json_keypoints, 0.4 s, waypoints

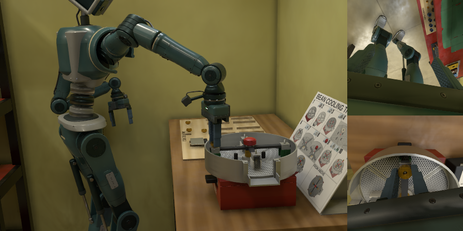R 141 -755 178, -1 0 -100, 27 96 0, 25. L 227 156 37, 0 -24 -97, 44 -87 22, 110. Base. Camera -549 -1676 549, 50 83 -24, 85 -52 -5
{"right": {"points": [141.9, -755.7, 297.9, 134.9, -776.6, 177.9, 147.0, -733.6, 178.0]}, "left": {"points": [226.8, 184.6, 153.3, 255.5, 99.2, 50.8, 198.5, 212.7, 22.8]}, "base": [0.0, 0.0, 0.000]}

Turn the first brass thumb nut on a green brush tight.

{"right": {"points": [142.7, -756.4, 298.9, 132.8, -784.2, 178.8, 150.7, -727.3, 179.0]}, "left": {"points": [227.0, 184.6, 153.2, 255.7, 99.2, 50.7, 198.7, 212.6, 22.7]}}
